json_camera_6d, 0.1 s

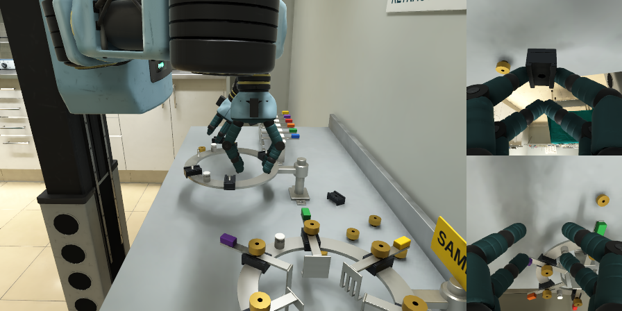R 37 15 615, 0 98 22, 100 1 -4, 34, tips 18 -25 131, 19 25 131, -19 25 131, -19 -25 131. L -59 -66 1054, -50 73 47, -27 38 -89, 19, tips 18 15 131, 19 -20 131, -19 -5 127, -19 5 127. Base. Camera 452, 0 -92 -39
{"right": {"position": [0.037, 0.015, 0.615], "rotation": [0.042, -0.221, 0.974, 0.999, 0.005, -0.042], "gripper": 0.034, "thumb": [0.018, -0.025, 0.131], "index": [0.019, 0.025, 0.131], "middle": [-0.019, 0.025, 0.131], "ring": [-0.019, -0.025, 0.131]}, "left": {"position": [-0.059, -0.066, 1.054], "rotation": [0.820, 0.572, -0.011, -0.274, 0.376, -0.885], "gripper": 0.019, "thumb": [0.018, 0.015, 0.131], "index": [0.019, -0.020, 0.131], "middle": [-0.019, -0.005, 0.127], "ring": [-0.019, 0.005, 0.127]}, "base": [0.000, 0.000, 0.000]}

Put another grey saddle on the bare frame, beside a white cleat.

{"right": {"position": [0.037, 0.015, 0.615], "rotation": [0.042, -0.222, 0.974, 0.999, 0.005, -0.042], "gripper": 0.035, "thumb": [0.018, -0.025, 0.131], "index": [0.019, 0.025, 0.131], "middle": [-0.019, 0.025, 0.132], "ring": [-0.019, -0.024, 0.131]}, "left": {"position": [-0.055, -0.088, 0.991], "rotation": [0.788, 0.608, -0.095, -0.381, 0.361, -0.851], "gripper": 0.005, "thumb": [0.018, -0.012, 0.117], "index": [0.019, 0.020, 0.107], "middle": [-0.019, 0.019, 0.111], "ring": [-0.019, -0.019, 0.111]}, "base": [0.000, 0.000, 0.000]}
